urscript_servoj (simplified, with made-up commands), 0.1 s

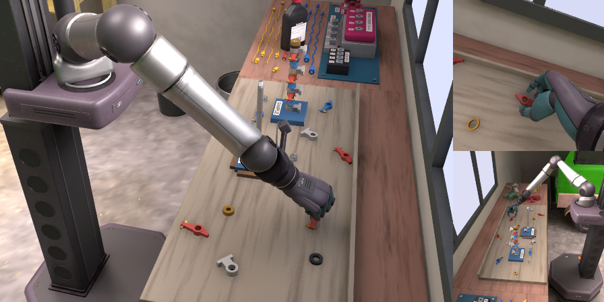R joints 45 68 36 87 26 5 -50, 646 -93 68, 4 37 -93, 100 -10 0, 22, tips 15 21 124, 15 73 125, 7 43 74, -10 40 66, -22 39 60. Torso joints 704. Base. Camera 662 -987 864, -20 78 -59, 97 24 0
servoj([0.7858, 1.1900, 0.6258, 1.5138, 0.4491, 0.0831, -0.8673])
rq_move(197)
set_thumb([0.015, 0.021, 0.124])
set_index([0.015, 0.073, 0.125])
set_middle([0.007, 0.043, 0.074])
set_ring([-0.010, 0.040, 0.066])
set_little([-0.022, 0.039, 0.060])
set_torso([0.704])
set_base([0.000, 0.000, 0.0000])

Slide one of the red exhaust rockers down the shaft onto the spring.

servoj([0.7671, 1.2345, 0.6205, 1.4748, 0.4484, 0.0652, -0.8651])
rq_move(196)
set_index([0.014, 0.073, 0.125])
set_ring([-0.010, 0.040, 0.065])
set_little([-0.021, 0.039, 0.059])
